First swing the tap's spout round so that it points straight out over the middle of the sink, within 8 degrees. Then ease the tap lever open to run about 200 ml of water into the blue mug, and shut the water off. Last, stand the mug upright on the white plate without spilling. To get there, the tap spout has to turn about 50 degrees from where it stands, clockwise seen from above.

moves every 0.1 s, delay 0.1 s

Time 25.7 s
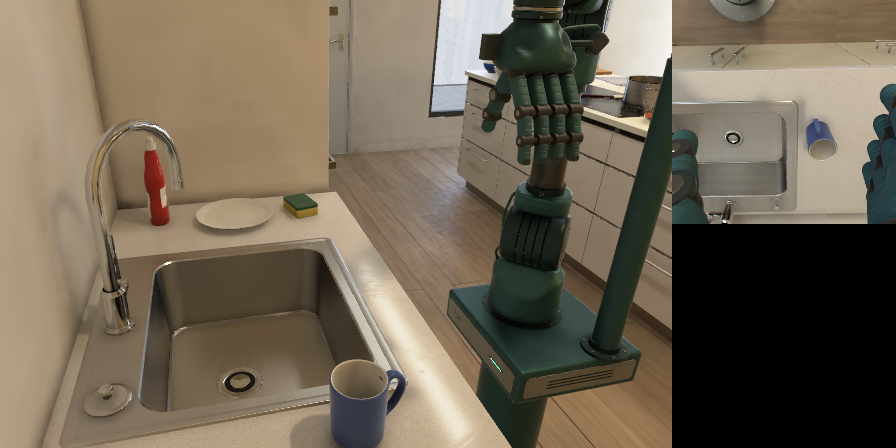C526 R564552420500600500526500403126t500424645i535574647m512574647r488574647l465574647

hold
R498501500500501500500t500503500i500496500m500496500r500496500l500496500
R495501499500503501500t500507500i500493500m500493500r500493500l500493500
R489503498499506502500t500510500i500491500m500491500r500491500l500491500
R483505498498510502500t500510499i500490499m500490499r500490499l500490499
R476507498497514502500t500509499i500490499m500490499r500490499l500490499
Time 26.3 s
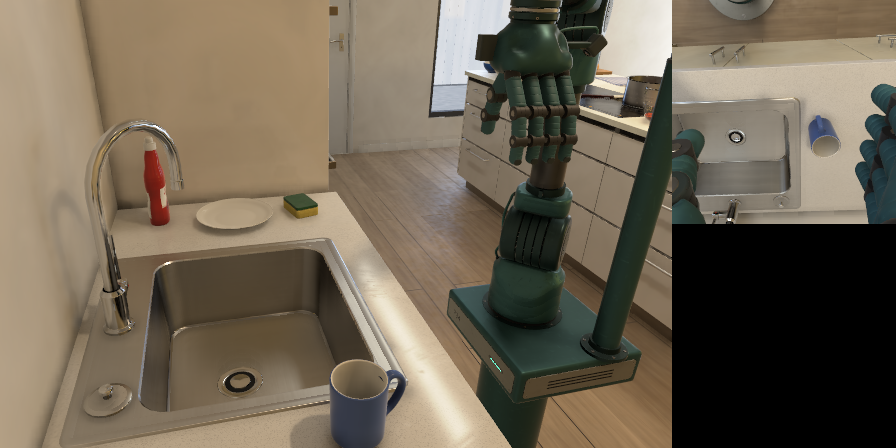C526 R562553420499600500521500402117t500431645i535566647m512566647r488566647l465566647

R472508497496517502500t500508500i500490500m500490500r500490500l500490500
R469508498495518502500t500507499i500490500m500490500r500490500l500490500
R468508499494518502500t500507499i500489500m500489500r500489500l500489500
R467508500494519503500t500507499i500488500m500488500r500488500l500488500
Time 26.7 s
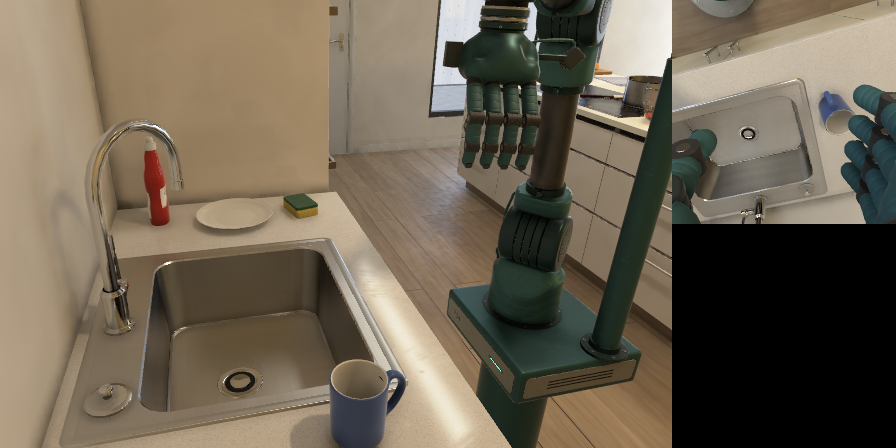C526 R552556418496600495499495400096t500440645i535554647m512554647r488554647l465554647

R468508501495519503500t500508500i500488500m500488500r500488500l500488500
R466509502495519502500t500509500i500489500m500489500r500489500l500489500
R466509503494518502500t500510500i500495500m500495500r500495500l500495500
R467509505494518502500t500511500i500495500m500495500r500495500l500495500
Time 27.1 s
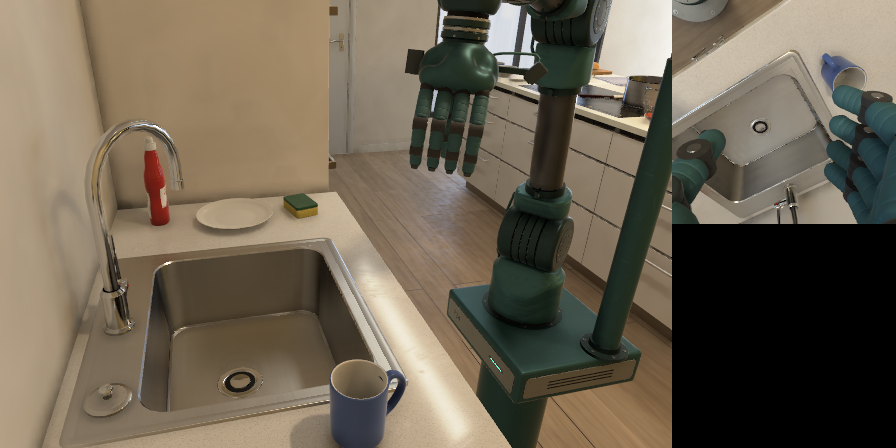C526 R538559418491599490473487405074t500447645i535539646m512539646r488539646l465539646

R468508506493518502500t500511500i500495500m500495500r500495500l500495500
R468507506494518501500t500511500
R467507508494518501500t500506500i500499500m500499500r500499500l500499500
R468508509493518501500t500507499i500496500m500496500r500496500l500496500
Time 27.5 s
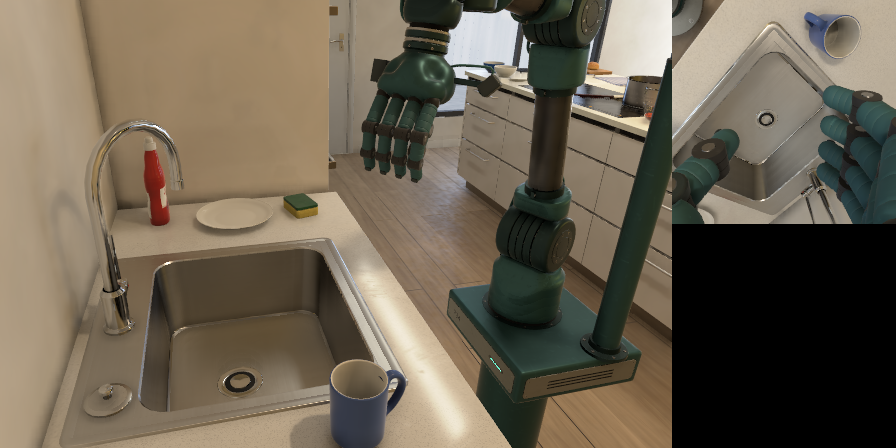C526 R524563420485598484450479416058t500458645i535534647m512534647r488534647l465534647

R469507509493518502500t500501500i500499500m500499500r500499500l500499500
R468507511493519501500t500503500
R469507511493518501500t500506500i500499500m500499500r500499500l500499500
R470507513493518501500t500512498i500496499m500496499r500496499l500496499
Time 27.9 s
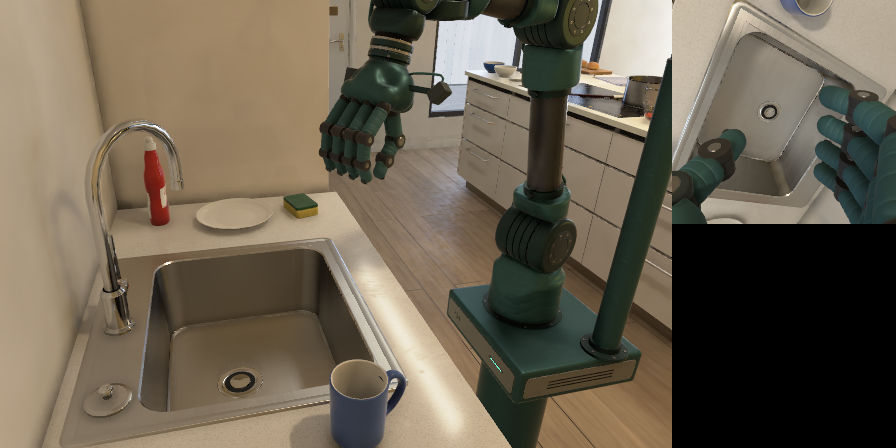C526 R511566424480596480430471435052t500462644i535532647m512532647r488532647l465532647

R470507514493518501500t500502500i500501500m500501500r500501500l500501500
R470506514492517501500
R470506516492518501500
R471506517492518500500
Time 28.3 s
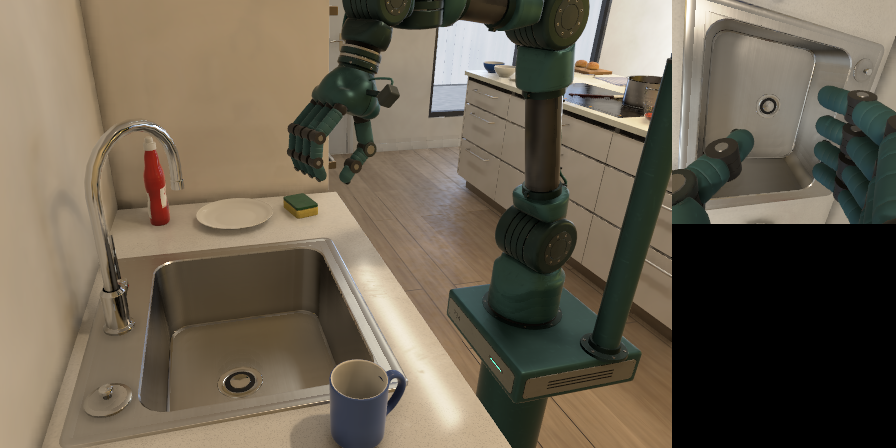C526 R498569429473593476417465457047t500467644i535532646m512532646r488532646l465532646

R472506517492517500500
R471506519491517500500
R473506520491517500500
R474506521491518500500
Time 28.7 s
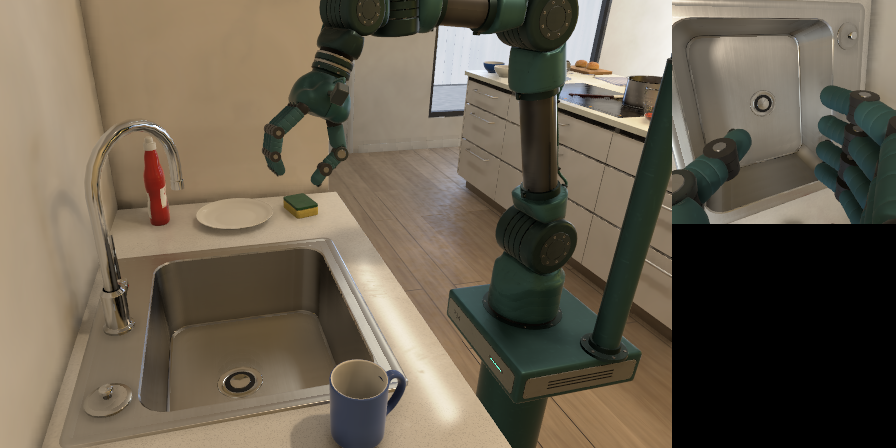C526 R486571436467590472409462484049t500465644i535533647m512533647r488533647l465533647

R475505521491517500500
R474505522491517500500
R474505523490517500500
R476505524490517500500
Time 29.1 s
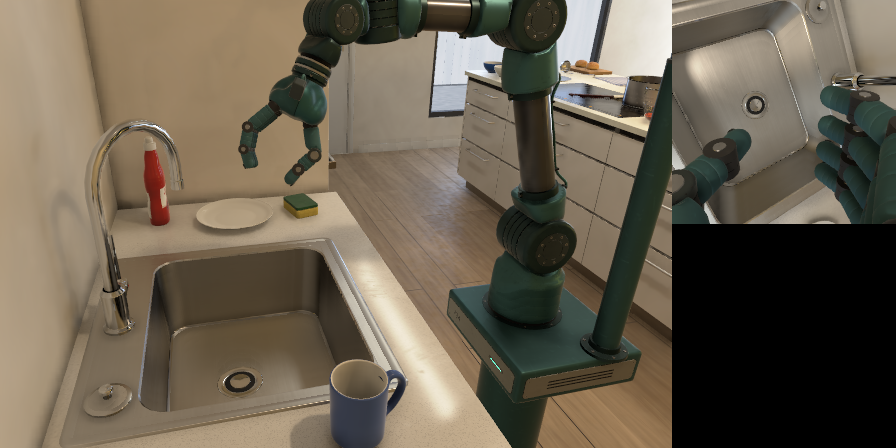C526 R475573445461587470408462511049t500465644i535533647m512533647r488533647l465533647

R477505525490517500500
R477505526490517500500
R479504526490516500500
R480503527489516500500
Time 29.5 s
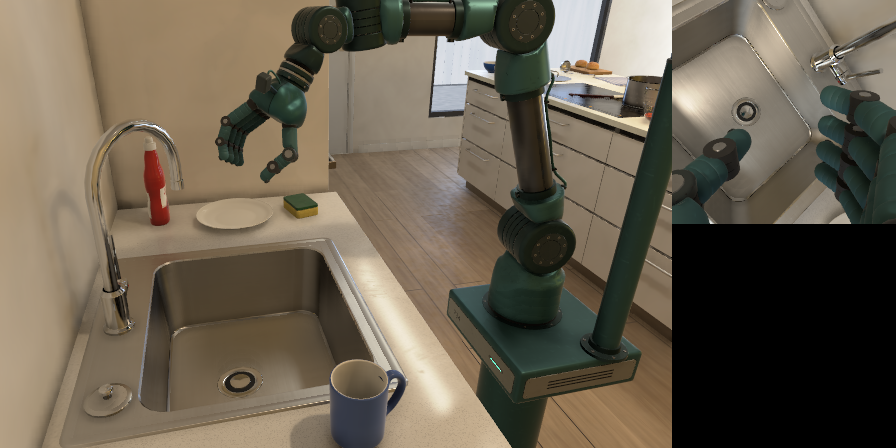C526 R465575455454582468414467539049t500465644i535533647m512533647r488533647l465533647

R480503528489516500500
R481504528489516500500
R481504529489516500500
R483503530489515500500
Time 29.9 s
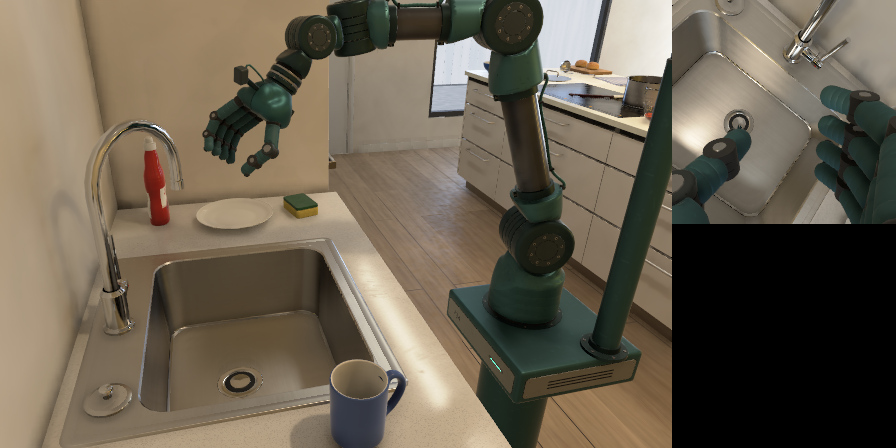C526 R457577466447578467425475562049t500465644i535533647m512533647r488533647l465533647

R483503531488515500500
R483503531488515500500
R483503530488515500500
R477505525489514501500
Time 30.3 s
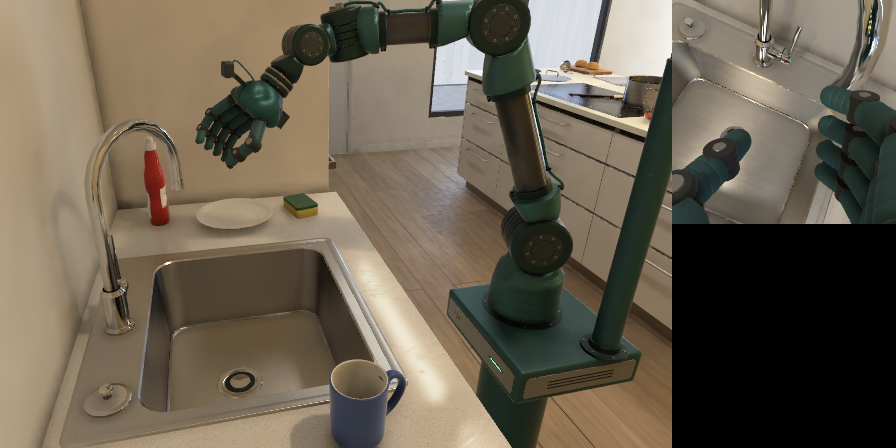C526 R450578478440572466440487579049t500465644i535533647m512533647r488533647l465533647

R470508516491512501500
R466510504493508500500
R467509496496504500500
R470509490498502501500
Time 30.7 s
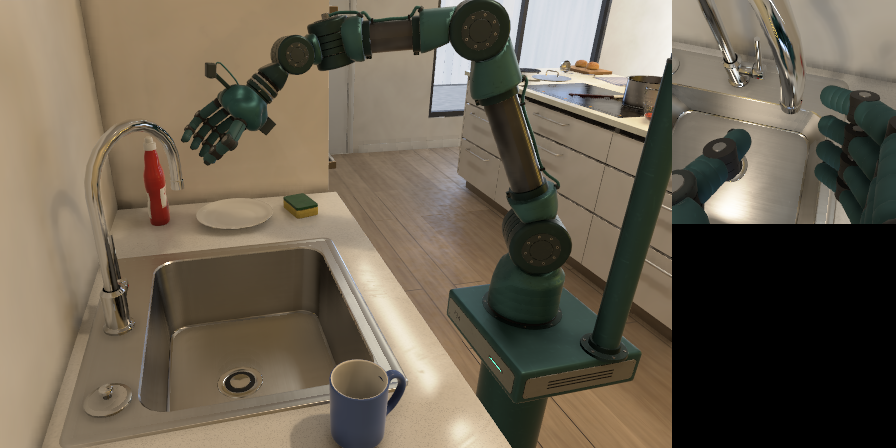C526 R438580485434568467455499589049t500465644i535533647m512533647r488533647l465533647

R473508488
R478506490
R483505492
R491502495
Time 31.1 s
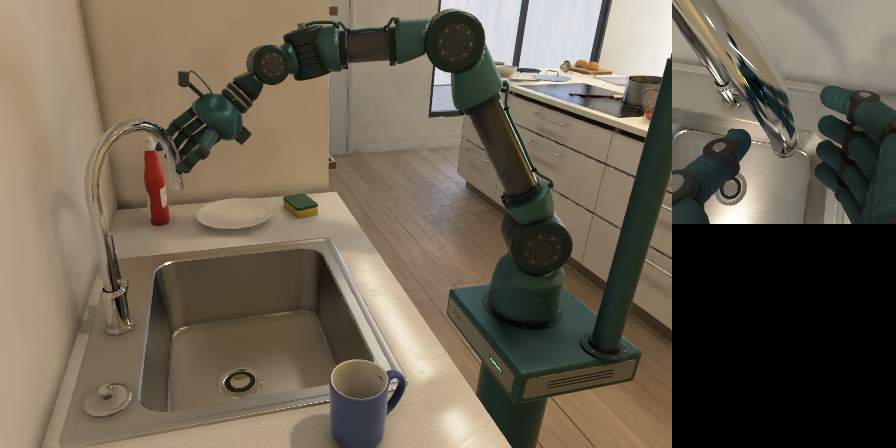C526 R427584481433567467456500590049t500465644i535533647m512533647r488533647l465533647

R496502498
hold
hold
R501500500t500501500
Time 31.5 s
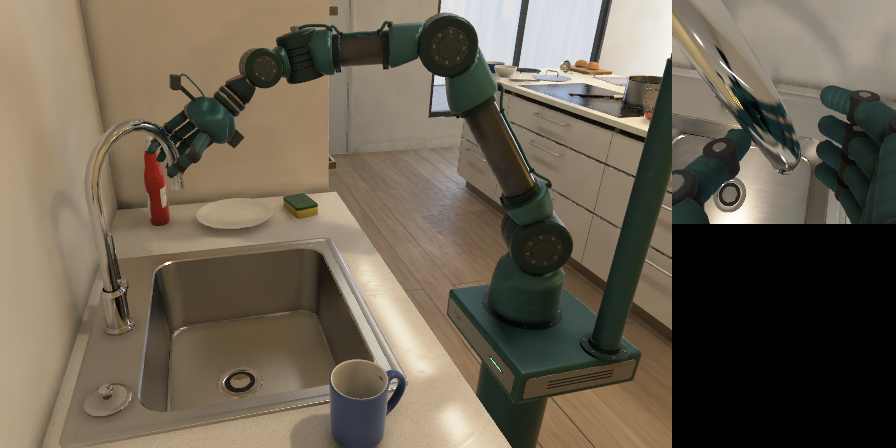C526 R424585480433567467456500590049t500465644i535533647m512533647r488533647l465533647

R505500498500501500500t500504500i500496500m500496500r500496500l500496500
R510500494500502500500t500505500i500493500m500493500r500493500l500493500
R519500488500503500500t500505500i500495500m500495500r500495500l500495500
R525500482500504500500t500505500i500495500m500495500r500495500l500495500
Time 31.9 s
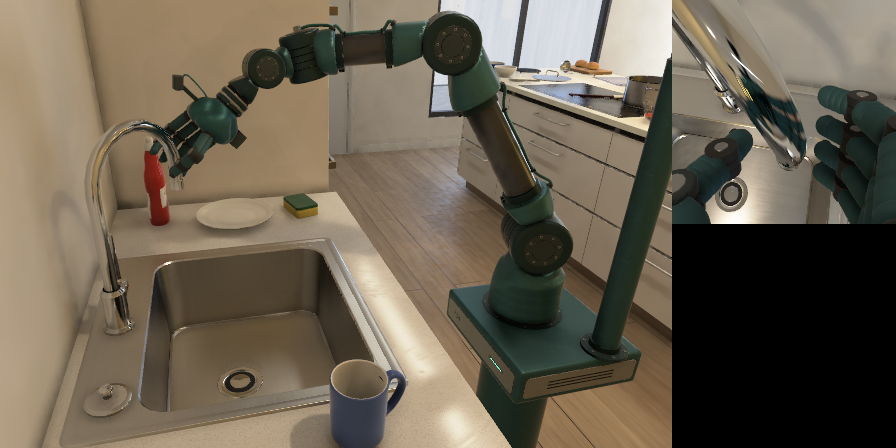C526 R426585479433567468457500590044t500467644i535530647m512530647r488530647l465530647

R528499478500505500500t500505500i500495500m500495500r500499500l500495500
R527500476500505499500t500501500i500500501m500500501l500500501
R526500473500505499500t500505498i500499499m500499499r500497499l500499499
R524500471500504500500t500511497i500497499m500497499r500494499l500497499
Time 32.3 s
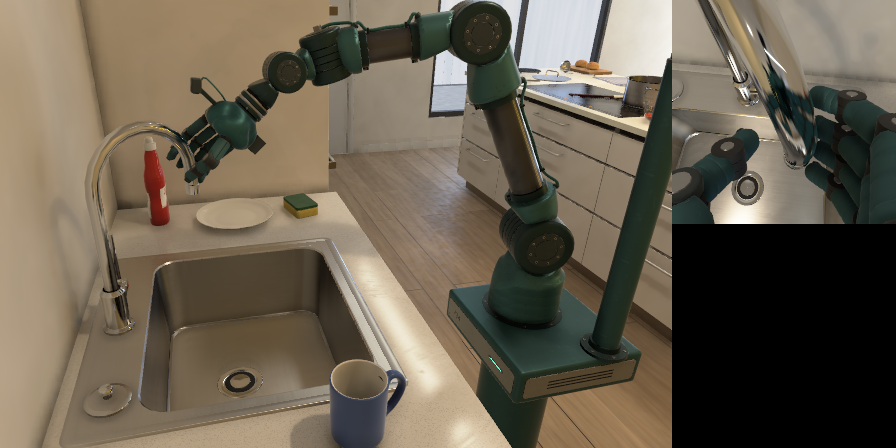C526 R437585471431567472463500593037t500472645i535525647m512525647r488529647l465525647

R520500470500504500500t500515495i500495498m500495498r500492498l500495498
R519500469501504500500
R515500468501504500500t500510497i500495499m500495499r500493499l500495499
R514500468500504500500t500492503i500502501m500502501r500499501l500502501
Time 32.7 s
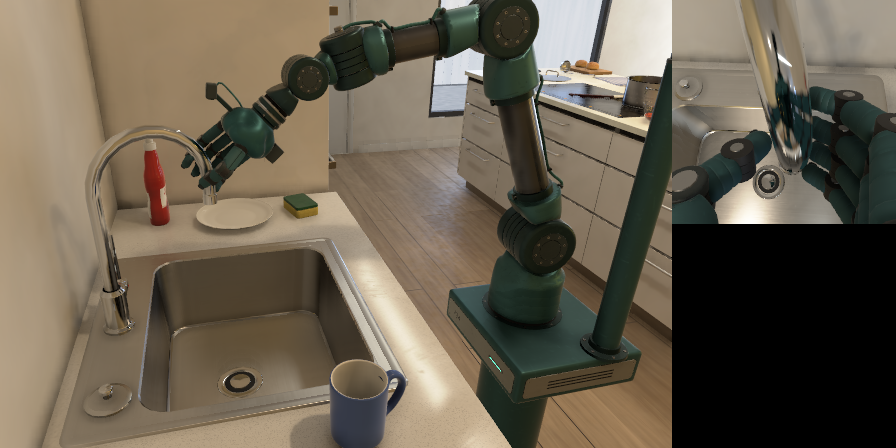C526 R445585459429567477469500595022t500483641i535521645m512521645r488524646l465521645

R509501475500503499500t500490504r500499501
R506500483500502499500t500489504r500500501
R503500491500501500500t500494502i500501501m500501501l500501501
hold
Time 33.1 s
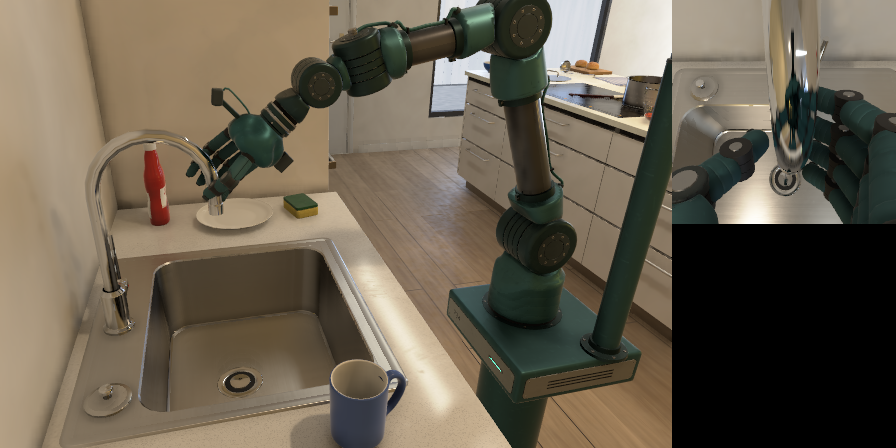C526 R450585449429567480473500596027t500478643i535523646m512523646r488524647l465523646

Rr500498500
hold
hold
R504499501t500496500i500503500m500503500r500502500l500503500
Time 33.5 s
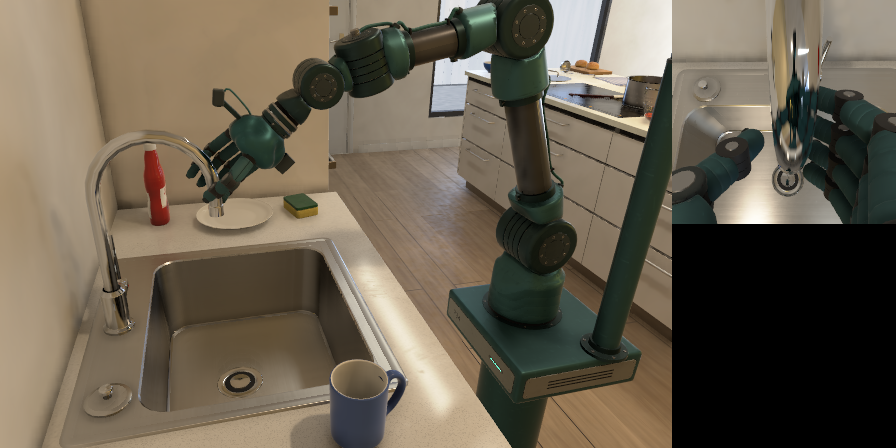C526 R450585448428567480473500596030t500475644i535523647m512523647r488524647l465523647

R511498503t500493500i500507500m500507500r500506500l500507500
R522496505t500490500i500510500m500510500r500511499l500510500
R531495506t500488500i500511500m500511500r500512499l500511500
R539497502500499499500t500487500i500511500m500511500r500512500l500511500
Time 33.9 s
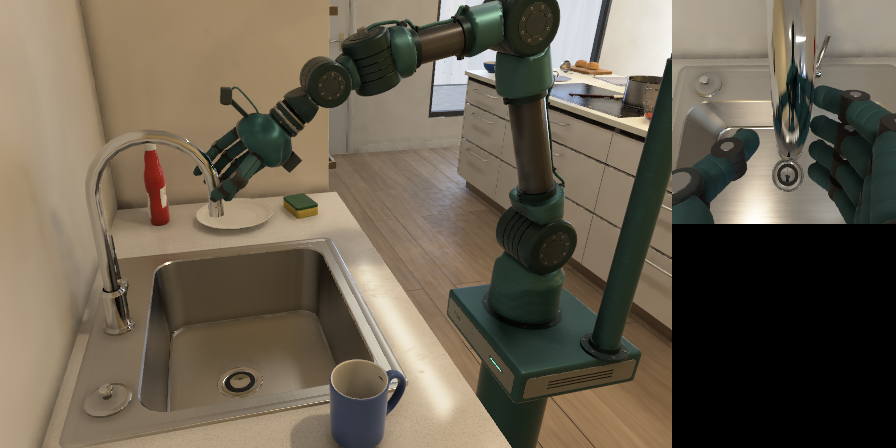C526 R455584449428567480473500596040t500470644i535529647m512529647r488529647l465529647

R544500496500498499500t500487500i500512500m500512500r500511500l500512500
R544506485500497499500t500486500i500512500m500512500r500511500l500512500
R541511475500496499500t500486500i500512500m500512500r500511500l500512500
R535516468501495499500t500486500i500512500m500512500r500511500l500512500
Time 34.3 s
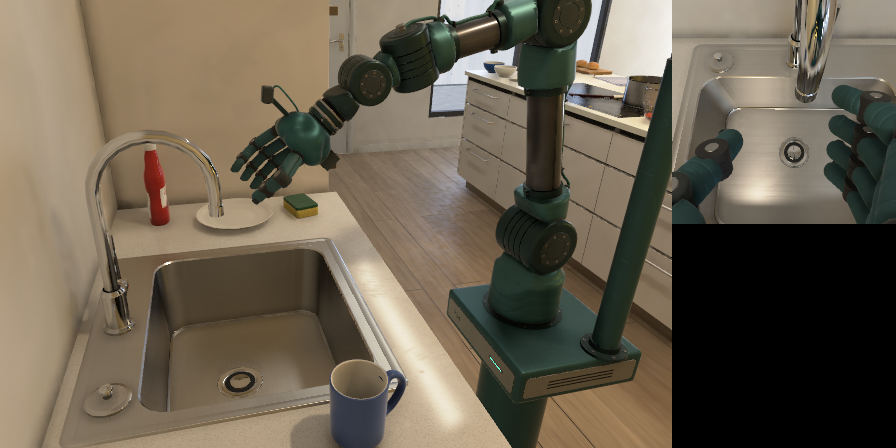C526 R472584448429567478471500596067t500457645i535543647m512543647r488543647l465543647

R533518464501494499500t500486500i500512500m500512500r500512500l500511500
R532520462501494498500t500485500i500511500m500511500r500512500l500511500
R531520461500494498500t500487500i500511500m500511500r500512500l500511500
R531520461500494498500t500490499i500508499m500508499l500509499
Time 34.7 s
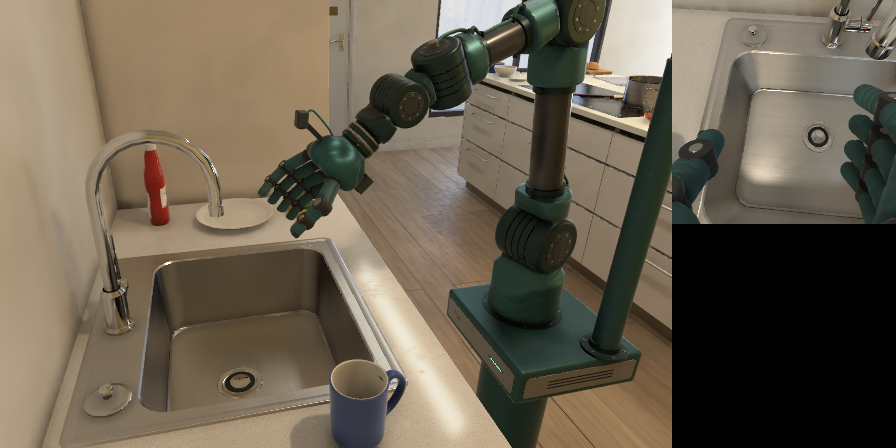C526 R486591434432568474464500593096t500443645i535557647m512557647r488557647l465557647

R531520461500494499500t500492499
R532520460500494499500
R532520461500494499500t500497500i500501500m500501500l500501500
R531519462501494499500
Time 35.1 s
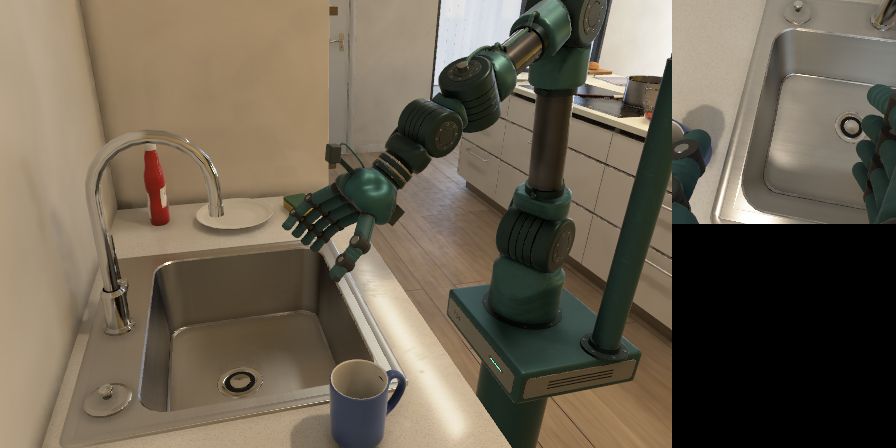C526 R499599418435569469456500590113t500434645i535565646m512565646r488565647l465565646

R531520461501494499500
R531520461500494498500
R531519462500494498500
R528517466500494499500
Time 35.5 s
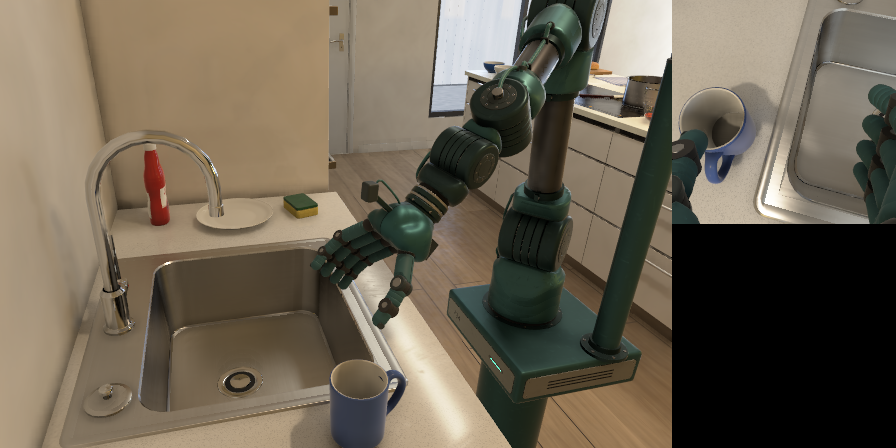C526 R512607402439571464449500586115t500432645i535566647m512566647r488565647l465566647

R524515471500495499500
R516511480500497499500
R510506487500498500500
R505503494
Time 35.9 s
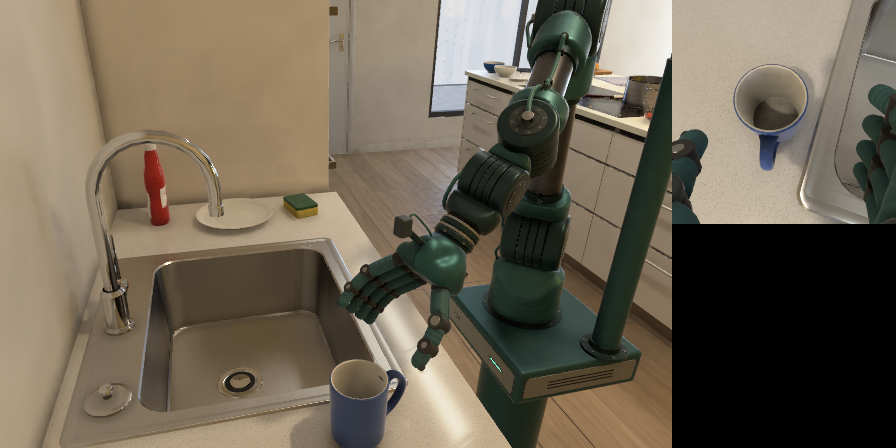C526 R522613390442572461444500583115t500432645i535566647m512566647r488565647l465566647

R501501498500499500500
hold
hold
hold
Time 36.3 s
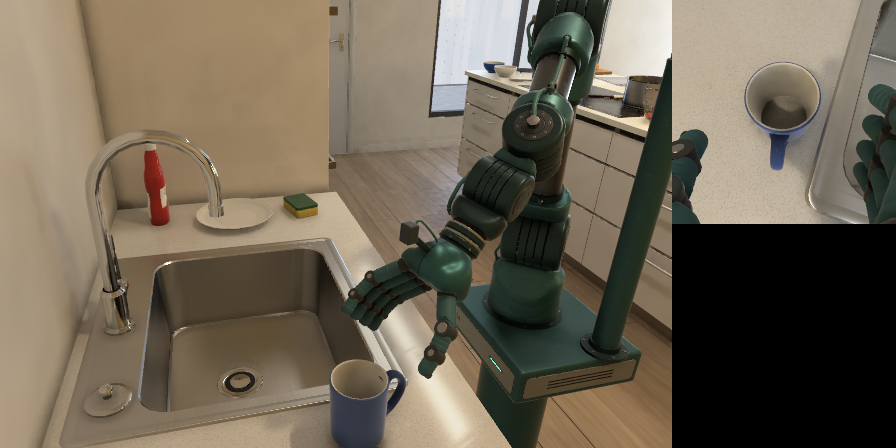C526 R523614388443571460443500582115t500432645i535566647m512566647r488565647l465566647

R498504499t500504500i500496500m500496500r500498500l500496500
R495509497t500506500i500495500m500495500r500496500l500495500
R491516494i500495500m500495500l500495500
R488521491i500496500m500496500r500497500l500496500
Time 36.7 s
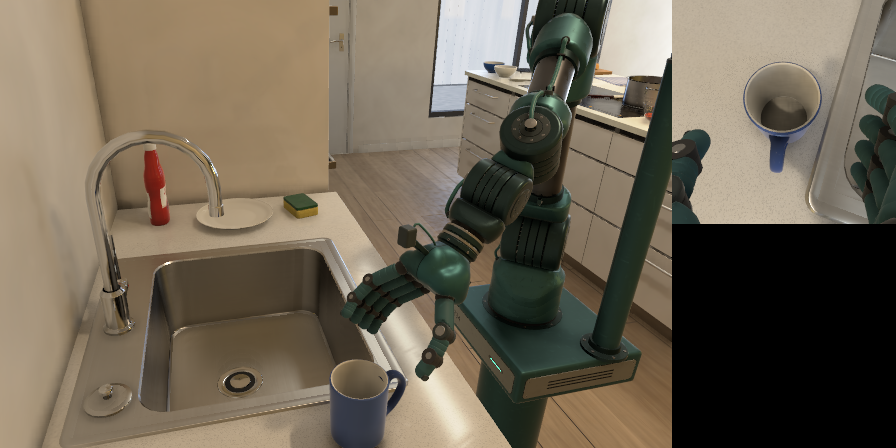C526 R522616388443571460443500582109t500435645i535562647m512562647r488563647l465562647

R486525489r500497500l500497500
R485526489t500502500
R485525490t500499500i500499500m500499500r500501500
R486524490t500506501i500496500m500496500r500498500l500497500
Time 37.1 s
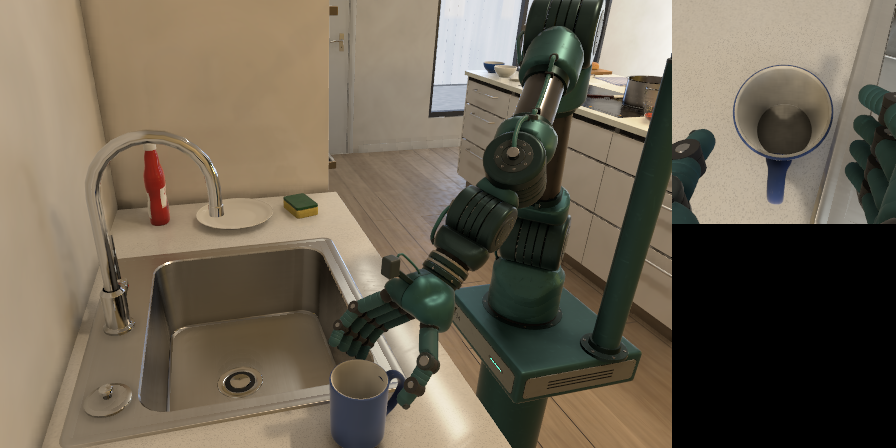C526 R517625384443572460443500582103t500438645i535559647m512559647r488559647l465559647

R490518492t500502499i500499500m500499500r500499499l500499500
R493512495t500504500i500498500m500498500r500499500l500498500
R496506498t500500499i500501500m500501500l500501500
hold
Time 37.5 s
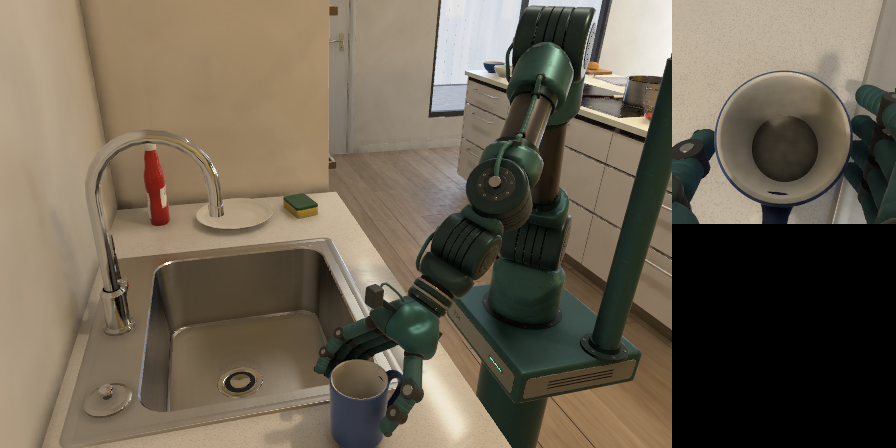C526 R512633380443571460443500582098t500441645i535557647m512557647r488558647l465557647

Rr500499500
Ri500501500m500501500
hold
Rt500516501i500484501m500484501r500485501l500485501
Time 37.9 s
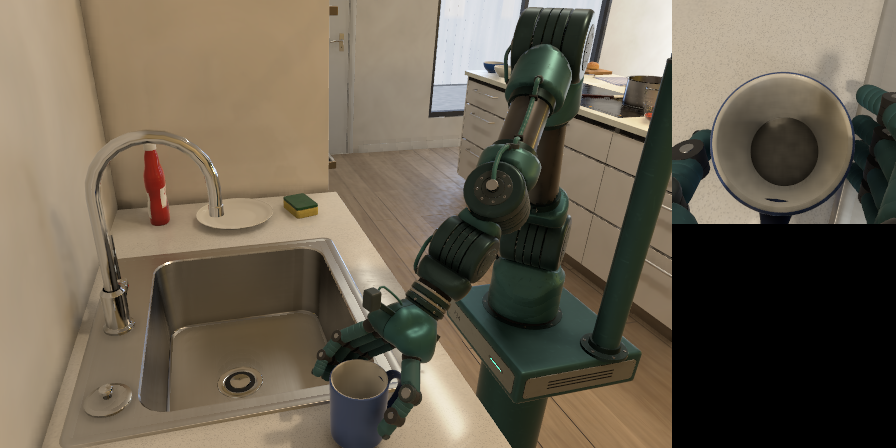C526 R512633380443571460443500582099t500440644i535557647m512557647r488558647l465558647

Rt500524502i500484501m500484501r500484501l500484501
Rt500524502i500484501m500484501r500484501l500484501
Rt500524500i500485500m500485500r500485500l500485500
Rt500524498i500486499m500485499r500485499l500486499
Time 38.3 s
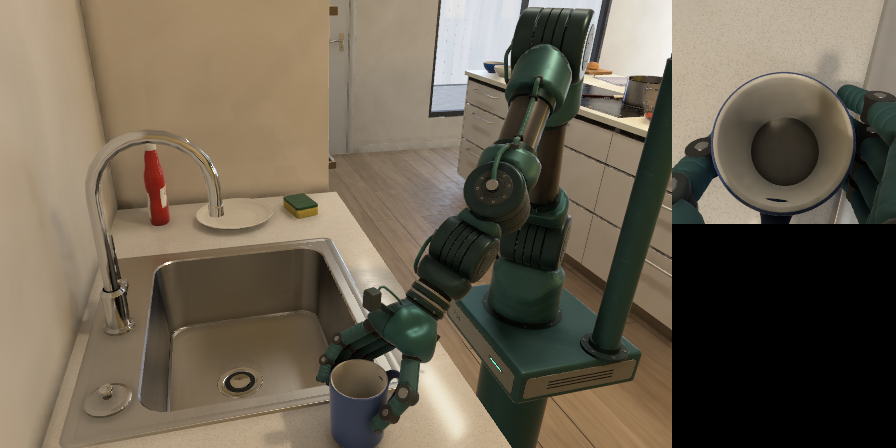C526 R512633380443571460443500582072t500455646i535543648m512544648r488545648l465543648

Rt500524497i500487499l500485498
Rt500526497i500486498l500485498
Rt500527496i500485497l500485498
hold
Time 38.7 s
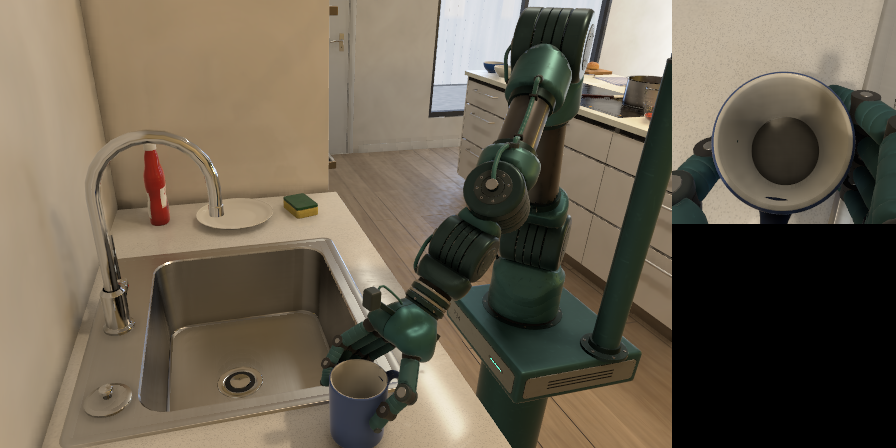C526 R512633380443571460443500582070t500455647i535534648m512542648r488544648l465538648

hold
R499495501
R498489502
R494477506
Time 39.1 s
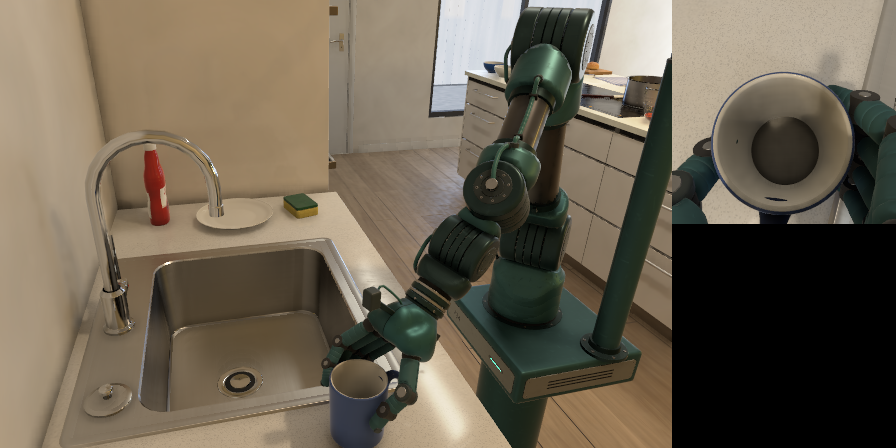C526 R512633381443572460443500582070t500455647i535533647m512542648r488543648l465538648

R489468512500501500500
R480467521500503500500
R472475529500505500500
R465486536500506500500
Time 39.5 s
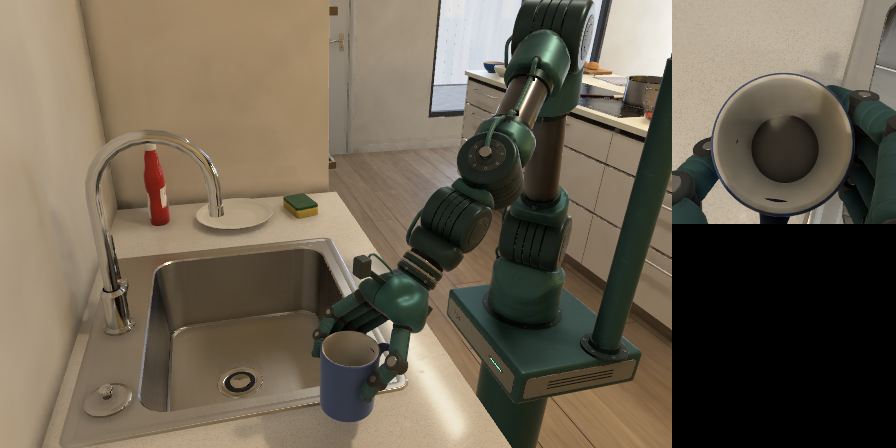C526 R507622385442572461444500583070t500455647i535533647m512542648r488543648l465538648

R462496539500506500500
R461502541501507500500
R461502541501507500500
R462503539500507499500
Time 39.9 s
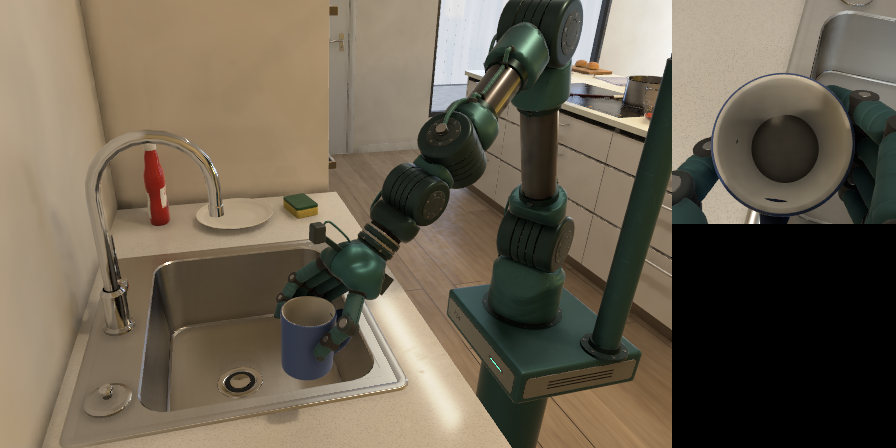C526 R492619401439572466452500588070t500455647i535533647m512542648r488543648l465538648

R461504541500507500500
R462508540500507500500
R464512541500506500500
R467520539500506500500
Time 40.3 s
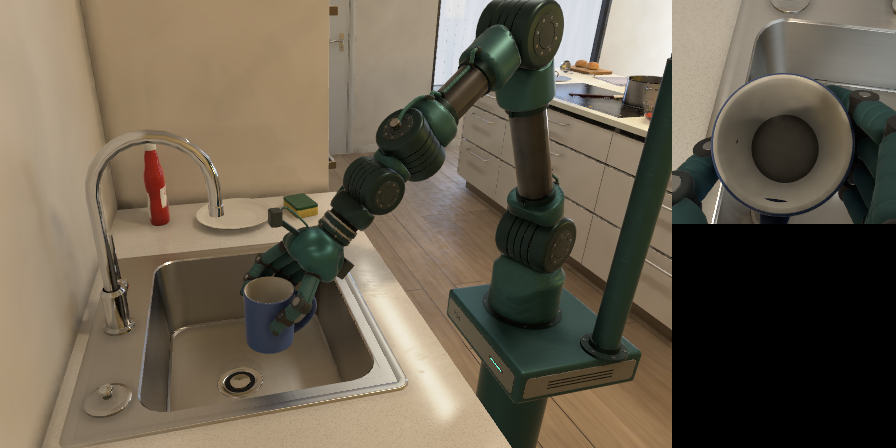C526 R476622417436572473460500592070t500455647i535533647m512542648r488543648l465538648

R469525539501506500500
R473532537500505500500
R476535535500504500500
R479539533500504500500
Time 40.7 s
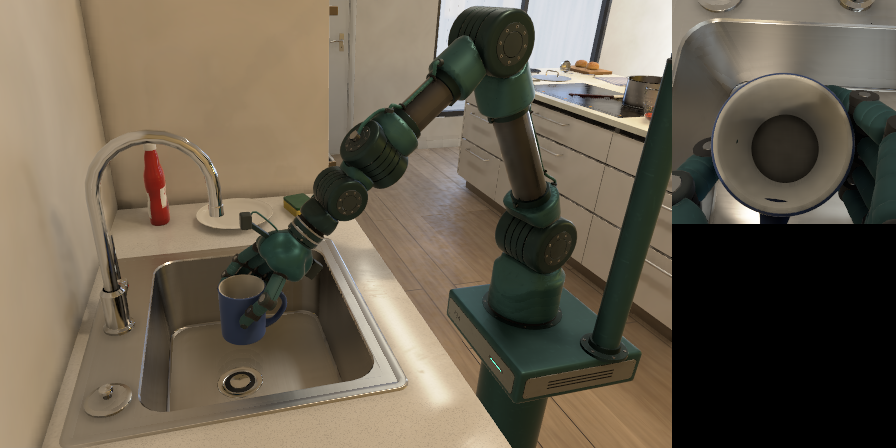C526 R463632433435572477467500595070t500455647i535533647m512542648r488543648l465538648

R481540530500503500500
R485541526500503500500
R488541520
R492540514
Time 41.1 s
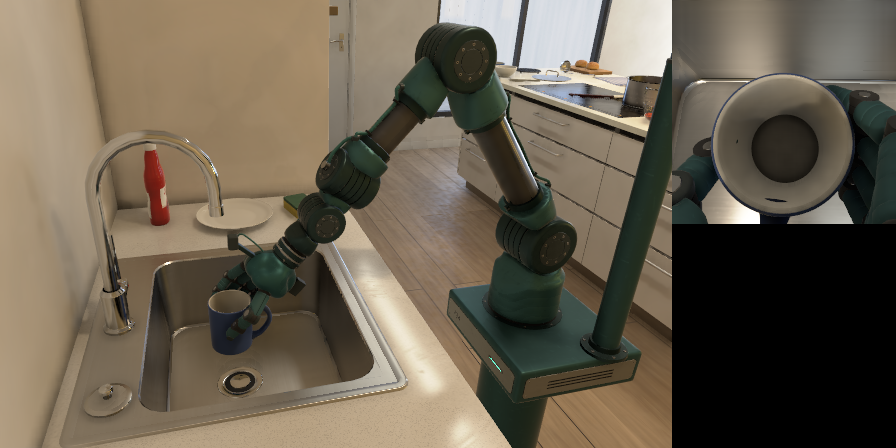C526 R455648445434573480472500596070t500455647i535533647m512542648r488543648l465538648

R494539511501501500500
R497536506
R499534502
R500525501
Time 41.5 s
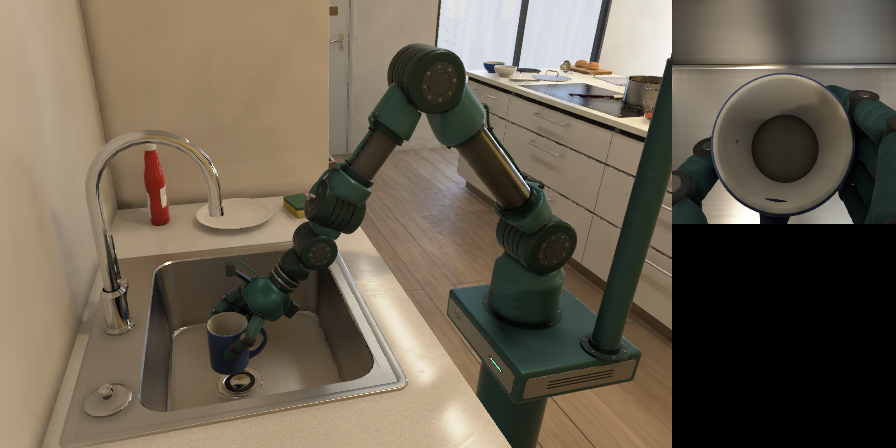C526 R452665450434573482473500596070t500455647i535533647m512542648r488543648l465538648

R501517500
R501508500
hold
hold
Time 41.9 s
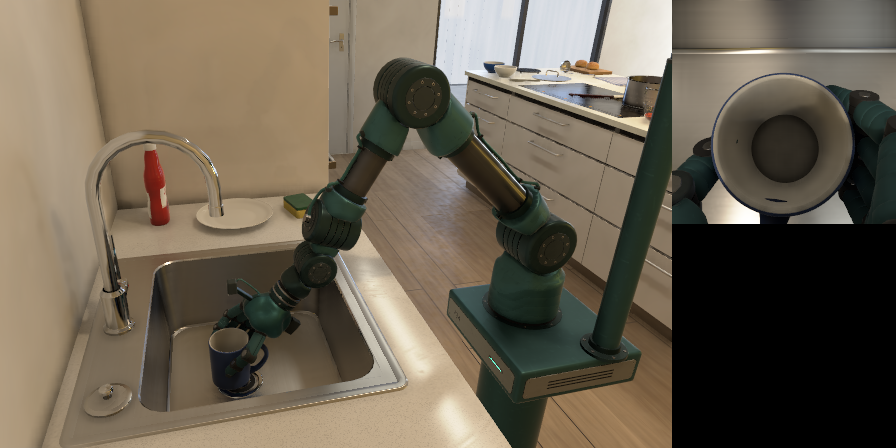C526 R452673450434573482473500596070t500455647i535533647m512542648r488543648l465538648

hold
R500500500
R500502500
R500504500
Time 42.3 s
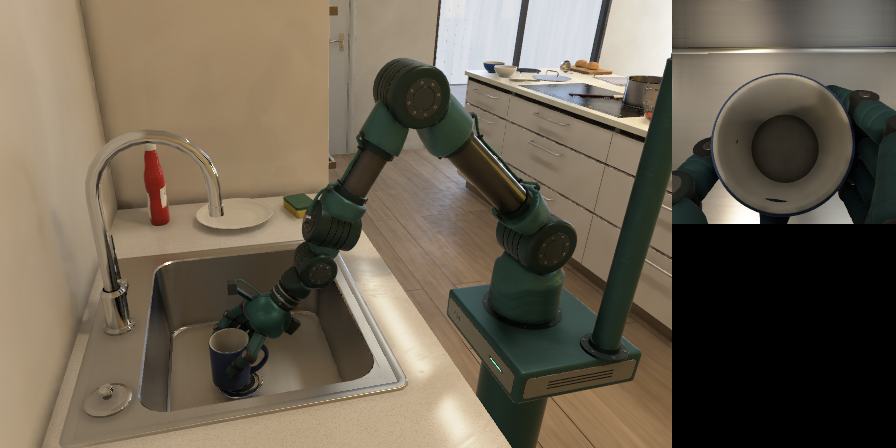C526 R452673450434573482473500596070t500455647i535533647m512542648r488543648l465538648

R500504500
R500505500
R500505500
R500506500
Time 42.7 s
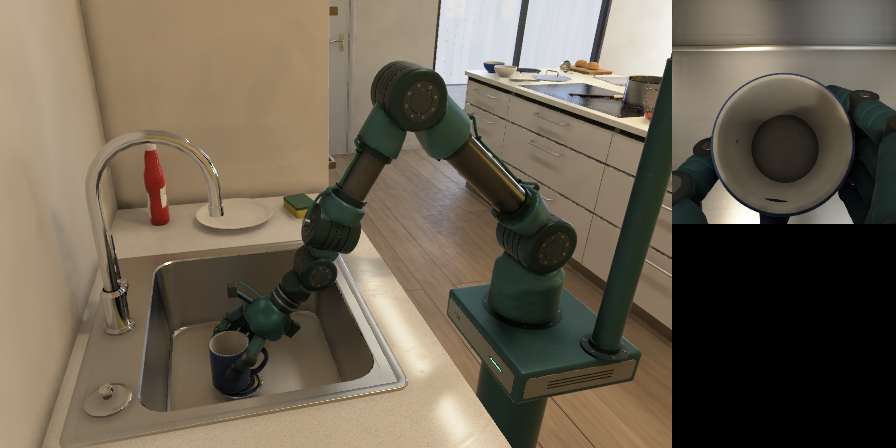C526 R452675450434573482473500596070t500455647i535533647m512542648r488543648l465538648

R500505500
R501499500
hold
hold
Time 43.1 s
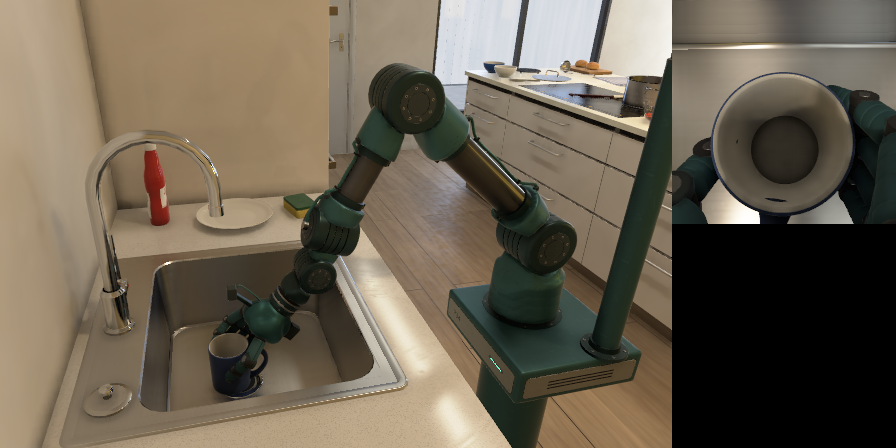C526 R452676450434573482473500596070t500455647i535533647m512542648r488543648l465537648

hold
hold
hold
Rt500503500i500510500m500510500r500510500l500510500
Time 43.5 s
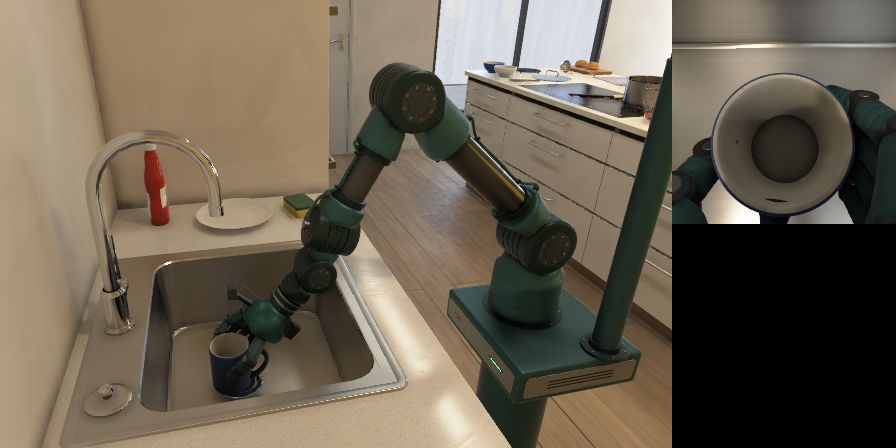C526 R452676450434573482473500596070t500455647i535533647m512542648r488543648l465537648

Rt500486499i500515500m500515499r500514499l500516499
Rt500480497i500516500m500516498r500516498l500516499
R500500501t500478496i500516499m500514498r500514498l500516498
R500501501t500487498i500514498m500508499r500508499l500510499
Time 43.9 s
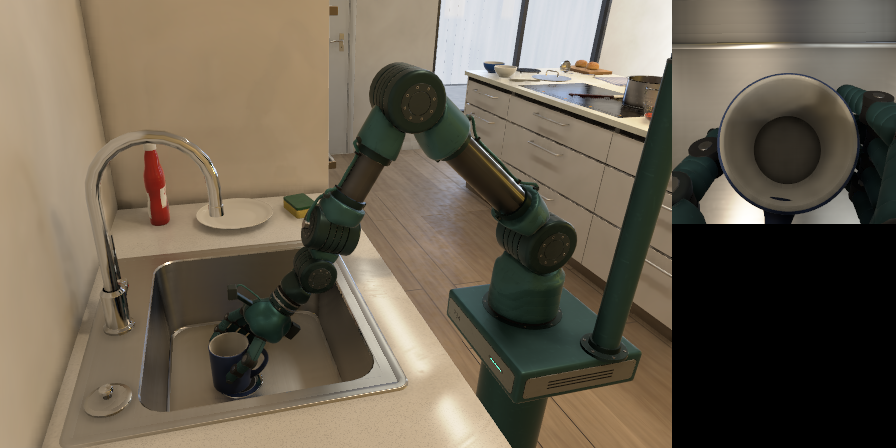C526 R452675450434573482473500596089t500448646i535546647m512554647r488555647l465550647

Rt500493500i500510499m500505500r500505500l500506500
Rt500496500i500506500m500503500r500504500l500504500
Rt500496500i500504500m500503500r500504500l500504500
Rt500495500i500504500m500504500l500504500
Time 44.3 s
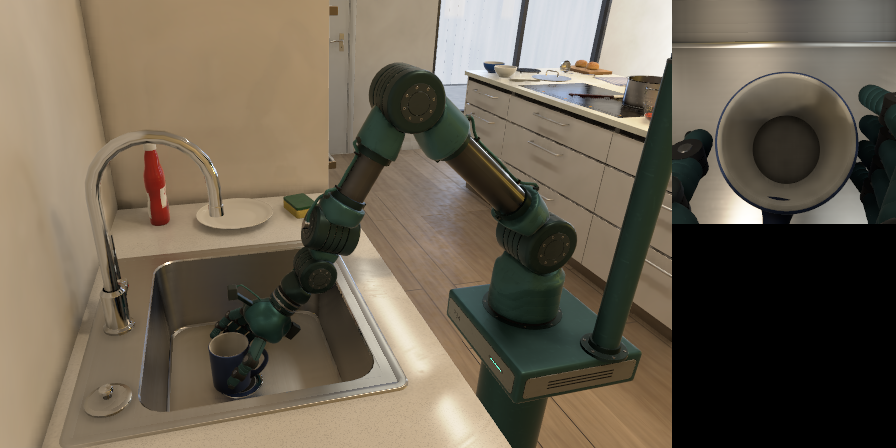C526 R452676450434573482473500596110t500435645i535560646m512563646r488565647l465561647

Ri500504500l500504500
Ri500504500l500504500
Ri500504500
hold
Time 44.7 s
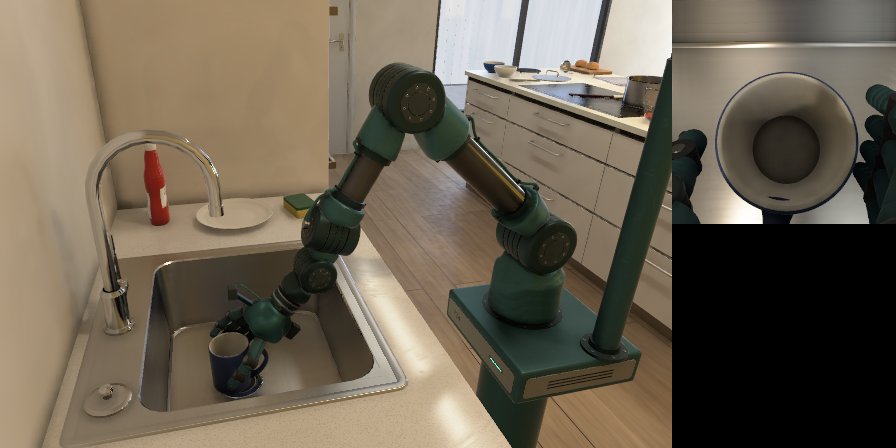C526 R452676450434573482473500596118t500431645i535564646m512567646r488567646l465566647

R501497500t500506499i500495500m500495500r500496500l500495500
R504493501t500509499i500490500m500492500r500493500l500492500
R509486502t500511500i500488500m500490500r500490500l500489500
R515477504t500509500i500489500m500490500r500490500l500489500
